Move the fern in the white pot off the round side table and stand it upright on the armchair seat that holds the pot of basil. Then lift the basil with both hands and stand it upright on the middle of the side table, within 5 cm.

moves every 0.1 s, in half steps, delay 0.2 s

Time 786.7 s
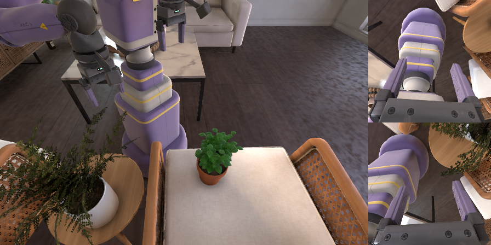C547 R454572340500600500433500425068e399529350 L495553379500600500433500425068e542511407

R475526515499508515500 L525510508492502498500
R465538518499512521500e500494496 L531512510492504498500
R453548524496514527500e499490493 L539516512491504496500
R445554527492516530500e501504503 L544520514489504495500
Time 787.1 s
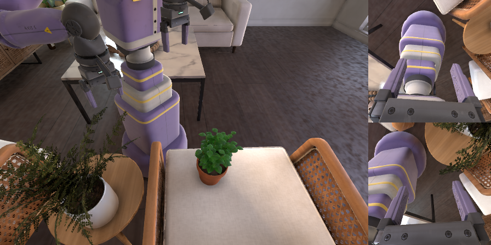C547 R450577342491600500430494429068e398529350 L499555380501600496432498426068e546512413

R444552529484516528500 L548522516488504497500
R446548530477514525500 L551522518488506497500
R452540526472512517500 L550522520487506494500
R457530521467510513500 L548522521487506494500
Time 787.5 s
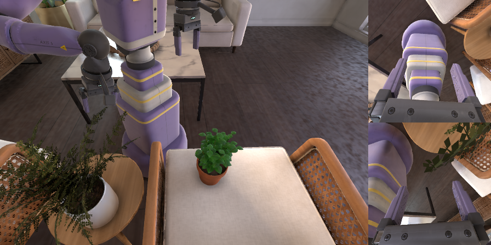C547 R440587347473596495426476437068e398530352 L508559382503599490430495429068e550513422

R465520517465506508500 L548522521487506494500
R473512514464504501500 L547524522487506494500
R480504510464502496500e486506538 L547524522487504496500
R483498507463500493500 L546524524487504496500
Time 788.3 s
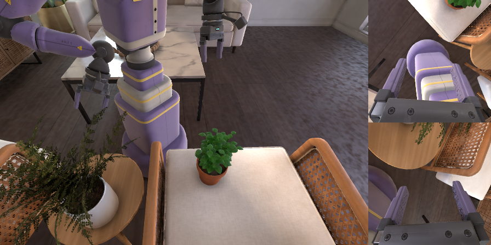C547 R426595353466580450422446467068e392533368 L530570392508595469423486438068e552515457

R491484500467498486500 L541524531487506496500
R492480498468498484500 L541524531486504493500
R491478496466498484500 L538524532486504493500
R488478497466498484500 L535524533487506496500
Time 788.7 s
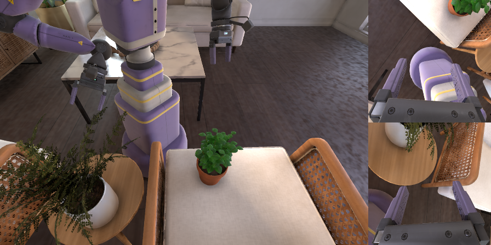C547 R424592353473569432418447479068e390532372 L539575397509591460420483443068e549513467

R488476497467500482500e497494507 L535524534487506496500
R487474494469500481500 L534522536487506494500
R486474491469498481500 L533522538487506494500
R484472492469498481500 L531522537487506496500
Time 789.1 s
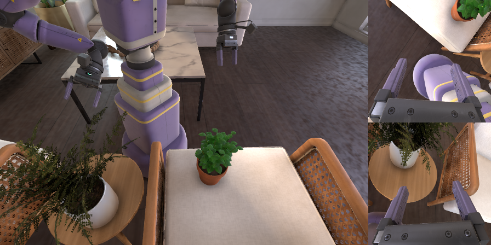C547 R422586352482550415410456493068e388529375 L548582405511585449416480449068e543511477

R478470490470500479500 L526520533488504497500
R473468487470500479500 L524518529489504495500
R468468484473500478500 L517514526491504496500
R464470483478498481500 L511510519495502497500
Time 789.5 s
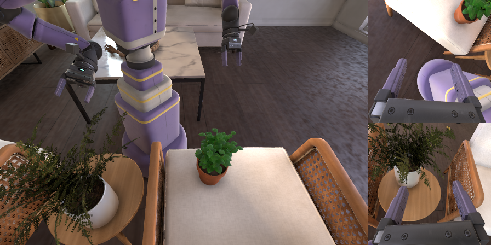C547 R419581350489534407405468500068e387527375 L554586412511580441414478454068e542510480

R466478484485498486500 L507506512496502498500
R473488487491500491500 L505504509
R483494494
L499500502
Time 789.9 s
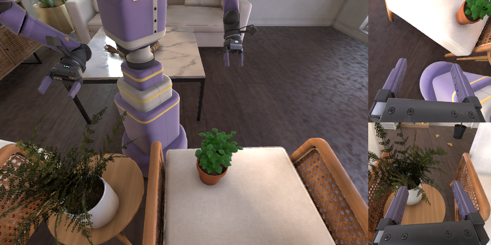C547 R411575346494518402402482503068e385522372 L557589416511577437412478458068e541510480

hold
hold
hold
hold
L497498501
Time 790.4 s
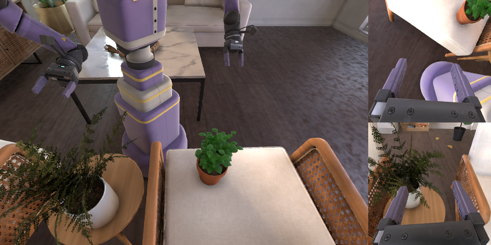C547 R410574346494517402401483503068e385522372 L558589417511577437412478458068e541510480

R497500501
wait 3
L497500501
R497508501e499508502 L497508501e500510500
R497518501e499516506 L497518501e500522500
R500526500e500524509 L498528499e500530500
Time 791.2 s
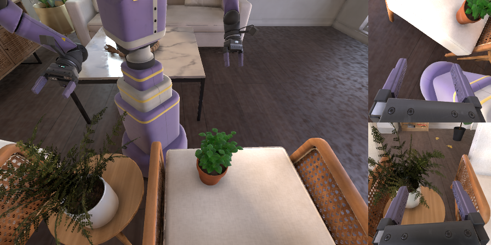C547 R409575346494518402401483503068e385522373 L558590417511577437412478458068e541510480

R500534500e501530512 L497536501e501538498
R497544501e502536514 L497544501e501544498
R497546501e502538514 L497544501e501544498
R499544502e504538511 L497542501e503542499
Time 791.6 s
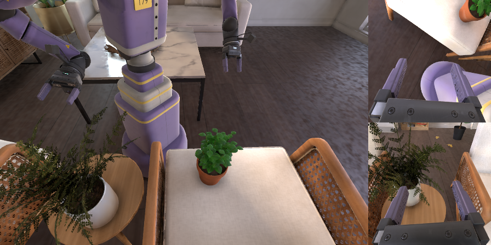C547 R409581346494517402402483503068e385527374 L557597417511577437412478458068e541516480

R499540502502500501500e504534506 L497538501e503540499
R497534501e503530504 L497536501e502538501
R497538501e504534506 L497540501e503542499
R499540502e505538504 L498540499e503542499
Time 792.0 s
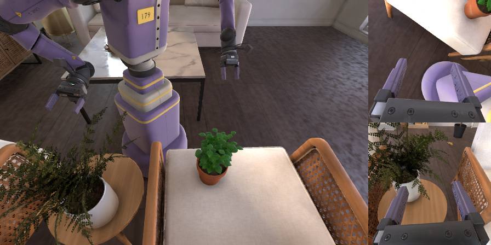C547 R409592346494518402402482503068e386537377 L557607417511577437412478458068e542527480

R500542500e505540504 L498542499e503544499
R498544499e506540505 L497544501e500546500
R497544501e506540505 L497544501e500544500
R497544501e506540505 L499542502500500500500e500544500
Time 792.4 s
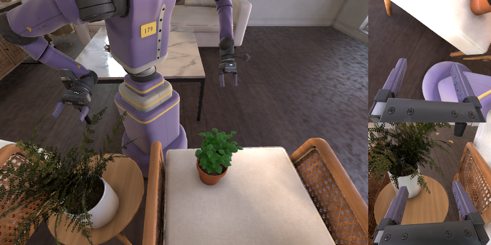C547 R409601346494518402402483503068e387545378 L557617417511577437412478458068e542537480

R498544499e506540505 L499542502e500544500
R499536502e505534503 L497536501e500538500
R499534502e505532503 L497532501e500536500
R497534501e505532503 L497532501e502536501
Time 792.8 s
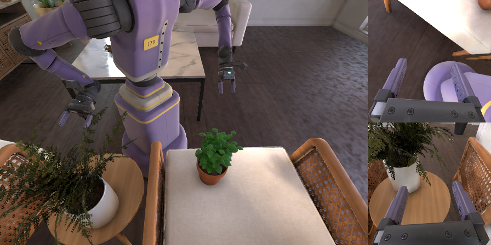C547 R409611346494518402402483503068e389553379 L557626417511577437412478458068e542546480

R498538499e505534503 L499536502e503538499
R500540500e507536503 L499540502500498500500e503540499
R499540502e507536503 L497540501e504540497
R497536501e507534503 L495540502502500501500e506538496
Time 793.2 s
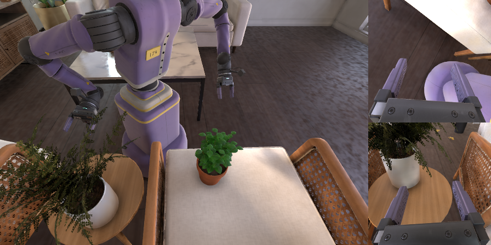C547 R409619346494518402402483503068e390561380 L557635417511577437412477457068e543554480

R498536499e507534503 L494544504503500504500e507538495
R500540500e507536503 L493548505503500504500e507542495
R499542502e508538506 L495550506503500504500e507542495
R497538501e509536504 L493548505503500504500e508540493
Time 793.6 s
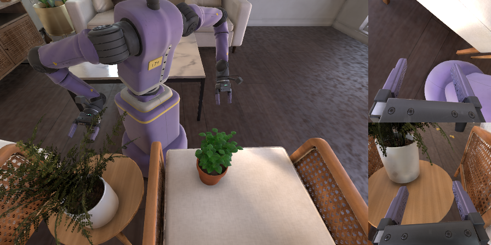C547 R409626346494518402402482503068e391567381 L557644417509578438413476457068e544560479

R498532499e507530503 L496540505503500504500e510532494
R498526499498500499500e505524503 L496530505e512522493
R499516502e504516506 L496518505502500501500e512514494
R499506502e503506508 L496506503
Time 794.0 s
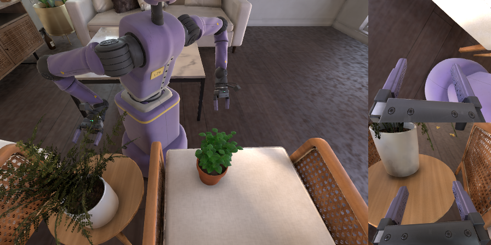C547 R409634346494518402402483503068e393574382 L556654418507580440414475456068e545569478

hold
R498502499
hold
hold
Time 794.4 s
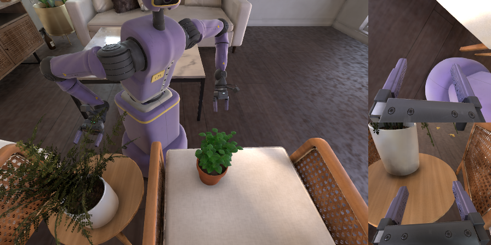C547 R409636346494517402402483503068e393576383 L556655418507580441414475456068e547571477

R510496483497504496500
R524492465492508494500
R535488455489510495500
R542484449487512494500
R547480449487512494500
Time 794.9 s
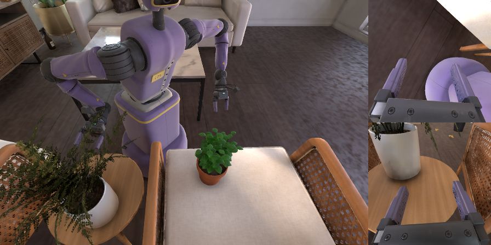C547 R413634341490513401401486508068e394579382 L556655418507580441414475456068e547571477

R548478450487510496500
R549476453486510498500
R550474455485510499500
R543478461487508500500
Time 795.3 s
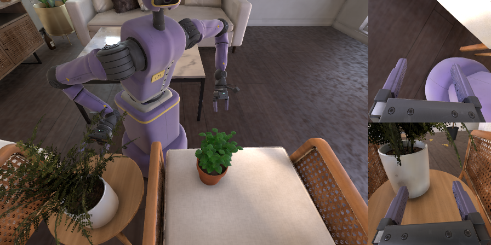C547 R422631331483505402402490517068e395585382 L556655418507580441414475456068e547571477

R533482467489508499500
R518490482492504498500
R504496495
hold
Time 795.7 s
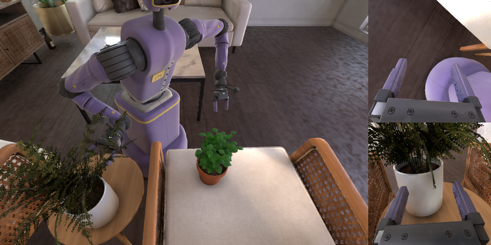C547 R432625321475495403404493526068e401596381 L556655418507580441414475456068e547571477

hold
R508496484495504502500e511520486
R517490468488510503500e524538478
R517488459484512501500
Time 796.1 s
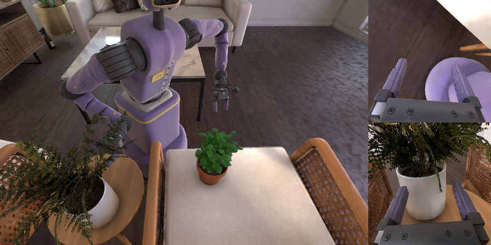C547 R433625320474492404404493527068e401597379 L556656418507580441414475456068e547571477

R514490458485512499500
R509494462487512500500
R505496467488510501500
R502498472489508499500
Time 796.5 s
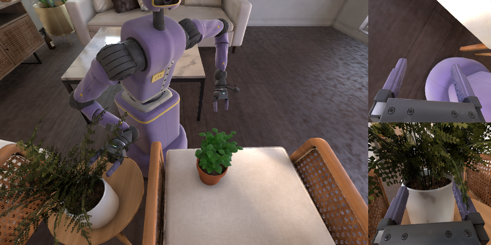C547 R436623311465481408407496537068e408606375 L556656418507580441414475456068e547571477

R500498473490508497500
R498496472494506499500
R493494472496504498500
R490494475498502499500
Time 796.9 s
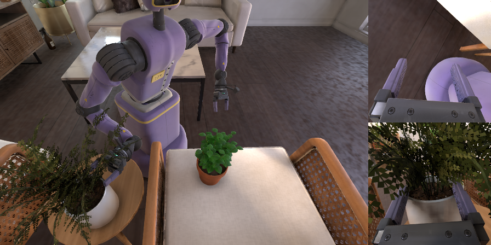C547 R437622304459475412409499542068e412610371 L556656418507580441414475456068e547571477

R490494480
R493496488
hold
hold
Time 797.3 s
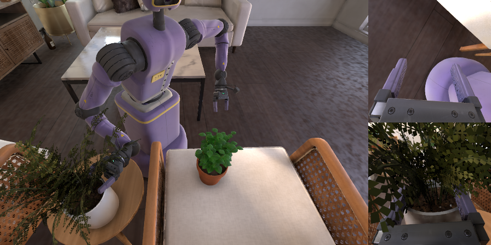C547 R435621300458474413410499543068e412609369 L556656418507580441414475456068e547571477

R497498501500500500460
R497498501501500498460
R498498499501500498460
R500500500500500500460
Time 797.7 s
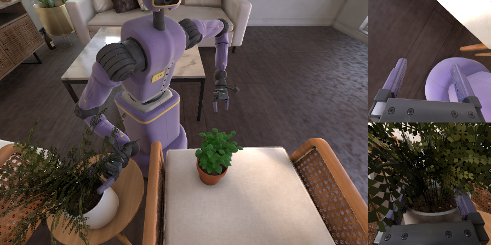C547 R435621300458474413410499543063e412609369 L556656418507580441414475456068e547571477

R500500500500500500460
R498498499498500499461
R497496501
hold
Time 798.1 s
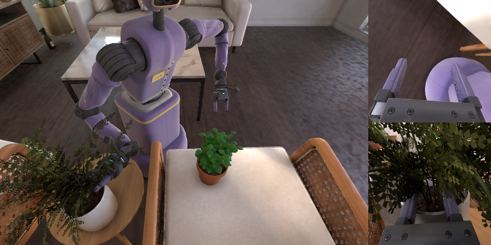C547 R435622300458475413410499543035e412609369 L556656418507580441414475456068e547571477

hold
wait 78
R503476499
R508454497499498502500
R525438490496494503500
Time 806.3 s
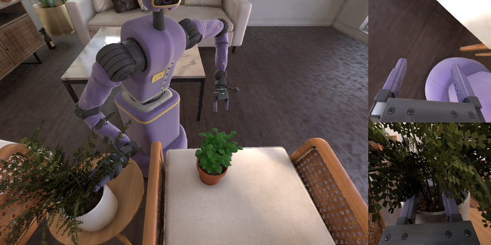C547 R435621300458475413410500543035e412609369 L556656418507580441414475456068e547571477

R544428483496490505500e500496467
R557418478496486505500
R564414477496484505500
R570414478494484504500
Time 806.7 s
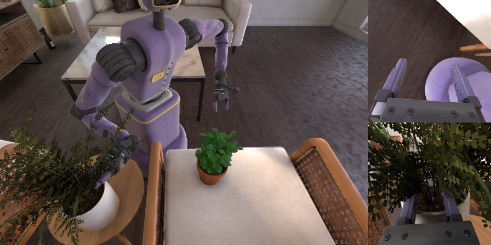C547 R442608297463476410408498538035e411608364 L555656418507580441414475456068e547571477

R574416480494482504500e536508444
R577418484496482503500e542508440
R578420486496482503500e553510441
R583422489494480504500e563510442
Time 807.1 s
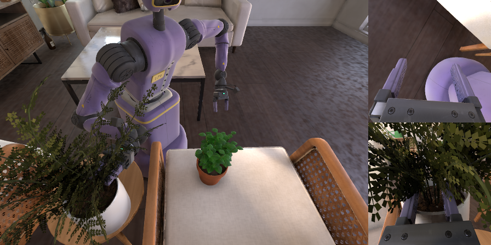C547 R456593292474475407404496528034e416609356 L556656418507580441414475456068e547571477

R586426492494480504500e572506443
R588426496496480503500e581504446
R590428501496478503500e587498453
R595434506496478503500e590494461
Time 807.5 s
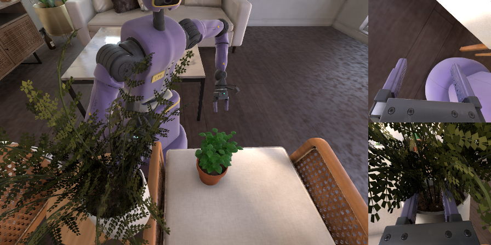C547 R474577289488474404401494515034e429611344 L556656418507580441414475456068e547571477

R597442511497478501500e593490469
R599448516497476501500e590486479
R601452522497476501500e586484488
R603460530499476502500e582482495
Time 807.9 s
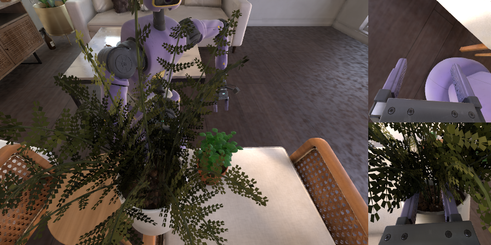C547 R495564290503475403400492499034e449610335 L556656418507580441414475456068e547571477

R604466537499474502500e577480501
R604474541499472502500e569482509
R602480547499472502500e562484514
R600486555499470502500e556486518
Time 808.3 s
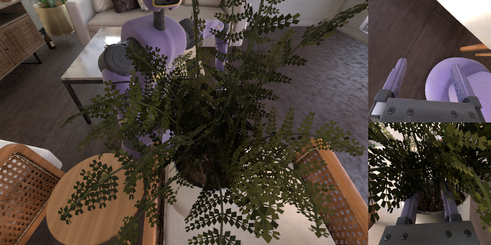C547 R517556296521476405402491481034e468606334 L556656418507580441414475456068e546571477

R598494560500468500500e550488522
R593502565500468500500e543492525
R589506569502468501500e538494527
R585512576502466501500e531496528
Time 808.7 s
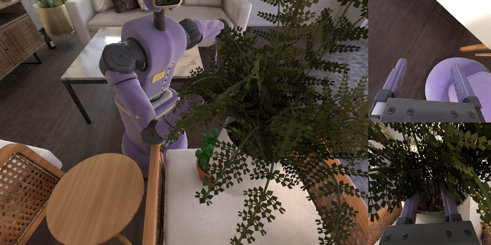C547 R542554308544478413410491457034e483602339 L556656418507580441414475456068e547571477

R581518581502464501500e525498527
R576524583502464501500e520502527
R570530585504462502500e516504527
R563536586502462501500e510506525
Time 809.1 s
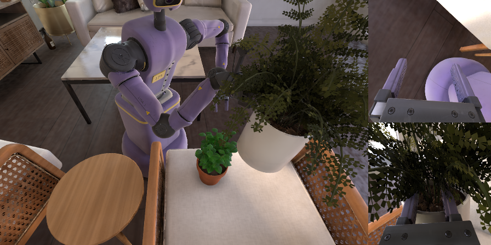C547 R561558324565481426424491436034e489602346 L556656418507580441414475456068e547571477

R559540586502462501500e507506523
R555548584503464499500e505508522
R551556584503464499500
R544564579503466499500
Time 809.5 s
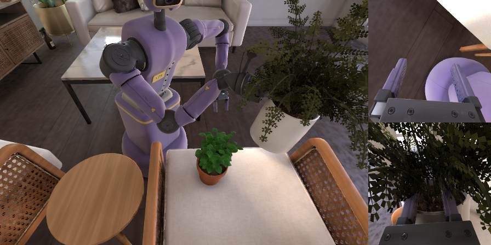C547 R575567342583484447445493417034e490604351 L556656418507580441414475456068e547571477

R539572572501468498500
R530582559499474497500
R521590543497480496500e491518529
R512590526495486496500e493514523
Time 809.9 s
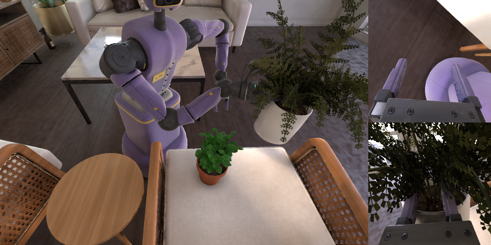C547 R585583358593484468467495406034e489608357 L556656418507580441414475456068e547571477

R502584510495494496500e495508515
R496566500497498496500
R494542495496500498500
R496518494496502498500
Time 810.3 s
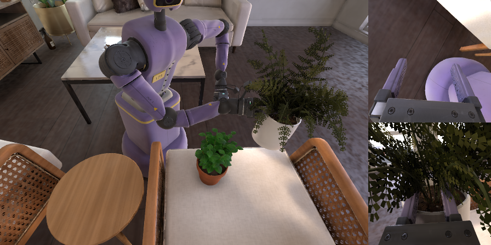C547 R587602362595480476474493404034e487610360 L556656418507580441414475456068e547571477

hold
hold
hold
R494508499497504496500
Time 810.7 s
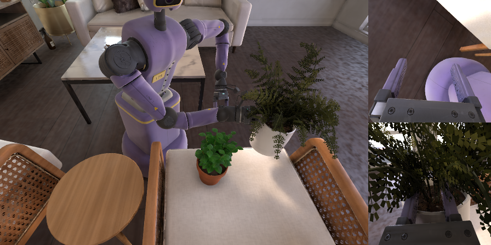C547 R587607361595480475474492404033e487610360 L556656418507580441414475456068e547571477

R490524497498510495500
R489530490496510494500
R491530482496508494500
R490528475496506494500
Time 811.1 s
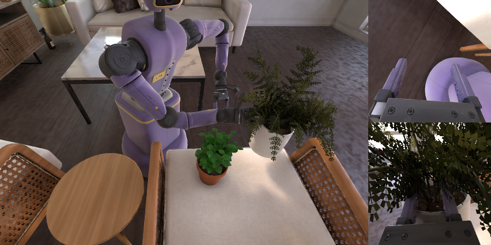C547 R586611360593478471469493405033e488610362 L556656418507580441414475456068e547571477

R492524476495504496500
R493518481
R495510491
R495504497
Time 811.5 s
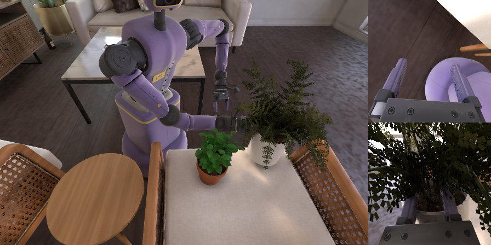C547 R585619356591474468465492407034e491608362 L556656418507580441414475456068e547571477

hold
R496490500497500496500
hold
hold
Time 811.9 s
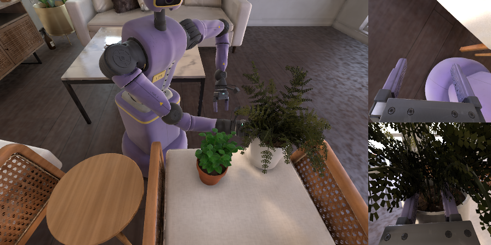C547 R585621355591475468465492407034e492607363 L556656418507580441414475456068e547571477

R494492499
R494496499
R493500501
R495500502
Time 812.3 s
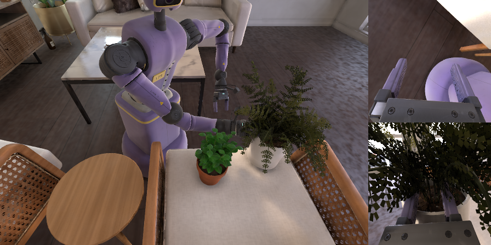C547 R585621355591474468465492407034e492607364 L556656418507580441414475456068e547571477

R496498500
R494498499
R493500501
R493502501
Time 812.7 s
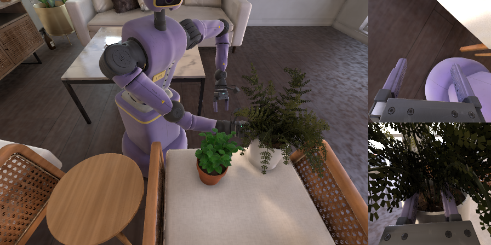C547 R585623355591474468465492407034e494606366 L556656418507580441414475456068e547571477

R493502501
R494492499500500500500
hold
hold
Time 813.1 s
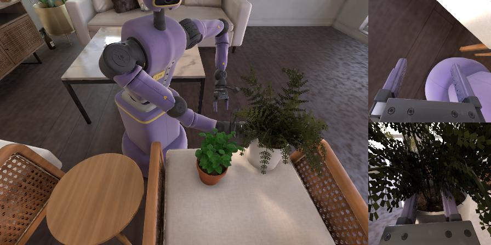C547 R585624355591474469465490407034e495604367 L555656418507580441414475456068e547571477

hold
hold
R494492499
hold
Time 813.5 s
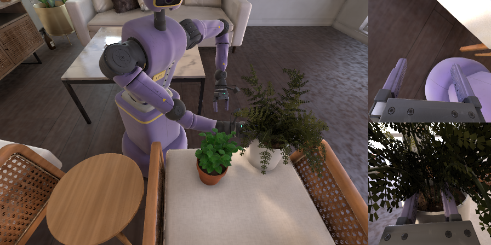C547 R585624355591474468465491407034e494605366 L556656418507580441414475456068e547571477

R492494498501500498500
R492498498501500498535
hold
hold
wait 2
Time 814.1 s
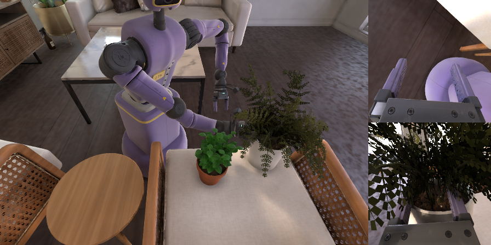C547 R585623356591474468465491407058e495605367 L555656418507580440414475456068e547571477

hold
R493502497
R484502501
R473502505
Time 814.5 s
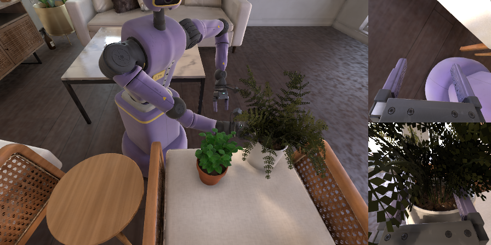C547 R585623355591473468465490407068e495605367 L556656418507580441414475456068e547571477

R468502507
R469502509
R472506513502502501500
R474514517502504501500
